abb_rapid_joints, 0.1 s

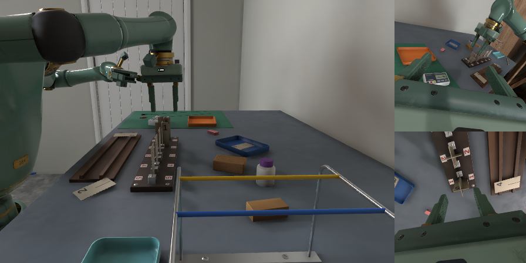R joints 109 -5 -83 62 -131 119 115, 560 72 111, 2 2 -100, -100 -5 -2, 52. L joints -47 50 64 134 -50 44 -69, 402 358 172, 75 -65 -11, -64 -76 16, 110. Torso joints 199. Camera 683 -652 237, -4 96 -26, 100 4 0
T_ROB_R: MoveAbsJ [108.8,-5.0,-82.7,62.3,-130.6,118.6,114.6], vmax, fine, tool0;
T_ROB_R: g_MoveTo 52.4;
T_ROB_L: MoveAbsJ [-47.1,49.9,63.6,133.5,-50.0,44.0,-68.9], vmax, fine, tool0;
T_ROB_L: g_MoveTo 110.0;
Set_torso [198.6];

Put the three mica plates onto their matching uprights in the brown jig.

T_ROB_R: MoveAbsJ [108.8,-5.6,-83.2,61.3,-129.9,119.1,112.7], vmax, fine, tool0;
T_ROB_L: MoveAbsJ [-47.1,49.8,63.6,133.5,-50.0,44.1,-68.9], vmax, fine, tool0;
